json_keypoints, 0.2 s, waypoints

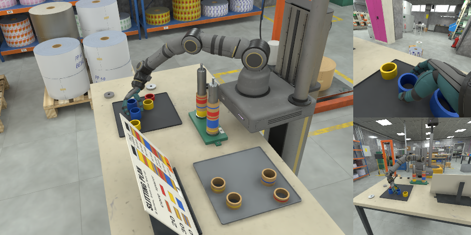R 544 -221 818, -2 63 -77, 100 4 0, 55, tips 13 6 105, 17 74 106, 4 72 106. Base. Camera 740 984 1646, -25 -77 -59, -93 35 -5
{"arm": {"points": [546.8, -296.6, 911.2, 506.6, -222.0, 818.3, 581.4, -219.0, 818.5], "thumb": [13.0, 5.5, 104.7], "index": [17.4, 73.9, 105.6], "middle": [3.6, 72.2, 105.9]}, "base": [0.0, 0.0, 0.000]}

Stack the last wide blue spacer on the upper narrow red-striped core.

{"arm": {"points": [546.8, -296.7, 911.2, 510.2, -222.1, 818.2, 577.9, -219.4, 818.4], "thumb": [13.0, 9.5, 104.6], "index": [17.4, 69.9, 105.6], "middle": [3.6, 67.2, 105.9]}, "base": [0.2, 0.1, 0.000]}
